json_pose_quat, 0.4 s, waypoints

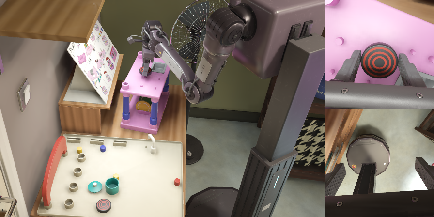R 410 -170 1220, 0 0 -100, 0 -100 0, 110. L 494 272 1034, 6 11 -99, 88 -47 0, 58. Base. Camera -754 1027 1995, 64 -45 -63, -53 -85 7
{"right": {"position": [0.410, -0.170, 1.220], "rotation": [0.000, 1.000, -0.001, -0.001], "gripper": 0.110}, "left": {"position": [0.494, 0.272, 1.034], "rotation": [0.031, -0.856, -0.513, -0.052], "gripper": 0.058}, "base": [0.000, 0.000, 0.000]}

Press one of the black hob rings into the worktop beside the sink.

{"left": {"position": [0.493, 0.272, 1.026], "rotation": [0.031, -0.854, -0.517, -0.052], "gripper": 0.046}}
